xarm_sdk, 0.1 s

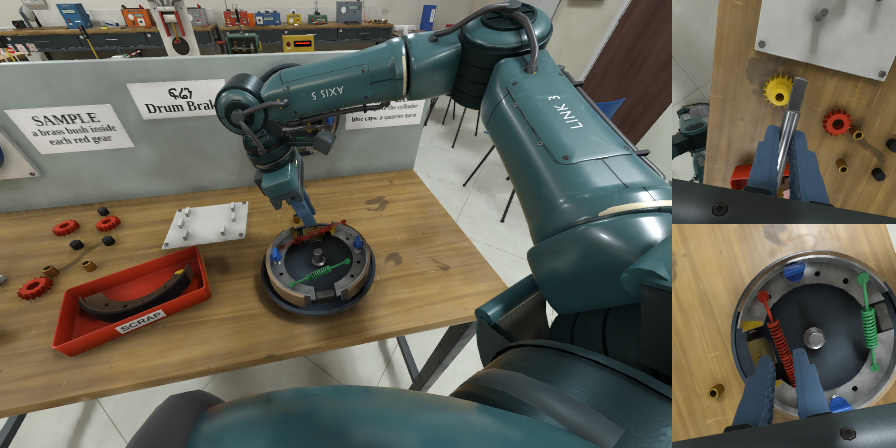R 441 -166 128, -12 -31 -94, -92 40 -2, 18. L 544 392 153, 0 0 -100, 96 -30 0, 10. Base. Head -29 43. Camera 102 -39 436, 65 -35 -68, -48 -88 0
right.set_servo_cartesian([441.2, -166.0, 128.0, -179.1, -19.1, -113.7])
right.set_gripper_position(136)
left.set_servo_cartesian([543.9, 392.4, 153.3, -179.8, 0.1, 72.8])
left.set_gripper_position(79)
base.move(0.0, 0.0, 0.0)
head.move(-28.5, 42.7)

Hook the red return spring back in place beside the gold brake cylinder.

right.set_servo_cartesian([442.4, -167.6, 118.0, -180.3, -19.9, -107.3])
left.set_servo_cartesian([543.7, 392.4, 153.6, -179.8, 0.1, 72.8])
left.set_gripper_position(0)
head.move(-28.4, 42.7)
